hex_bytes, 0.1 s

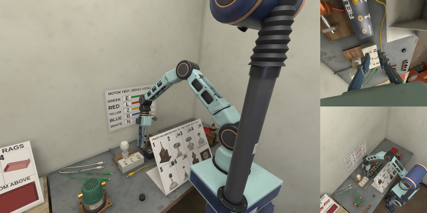R -112 541 791, -8 93 -35, 66 -21 -72, 29. Base. Camera 671, 1 34 94, 100 -2 0

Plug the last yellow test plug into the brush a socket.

7E382B84082774E7B2CAF800800800
